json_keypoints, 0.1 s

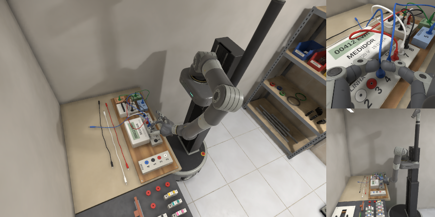R 405 61 943, 60 -68 -42, -77 -64 -7, 1, tips 0 -14 159, 30 115 164, 0 10 160, -30 115 164. Base. Camera 711 672 1952, -34 -55 -76, -90 41 11
{"arm": {"points": [332.9, 142.7, 993.9, 412.8, 67.9, 943.6, 397.0, 54.7, 942.3], "thumb": [0.0, -14.0, 158.5], "index": [30.3, 115.2, 164.3], "middle": [0.0, 9.9, 160.2], "ring": [-30.3, 115.2, 164.3]}, "base": [0.0, 0.0, 0.000]}

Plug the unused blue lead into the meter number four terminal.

{"arm": {"points": [332.8, 142.9, 993.5, 412.6, 68.1, 943.1, 396.9, 55.0, 941.8], "thumb": [0.0, -6.0, 153.5], "index": [30.3, 107.2, 169.3], "middle": [0.0, -2.1, 153.2], "ring": [-30.3, 107.2, 169.3]}, "base": [0.1, 0.0, 0.000]}
